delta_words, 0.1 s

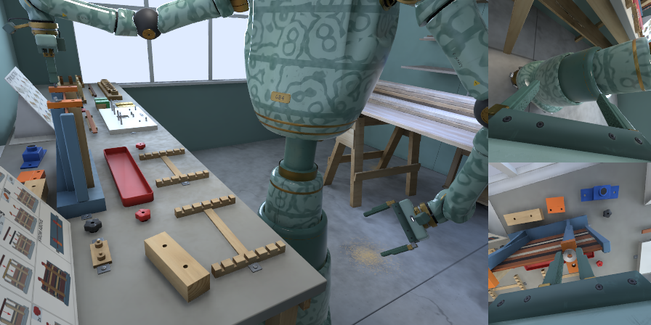R -568 146 934, -1 100 0, -50 0 87, 25. L 410 519 727, -75 62 24, -23 -58 78, 110. Base. Camera 1258, 2 39 92, 100 -4 0

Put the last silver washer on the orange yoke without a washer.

R down 2 away 1 tipaway 0 close 24 L right 0 B500500500
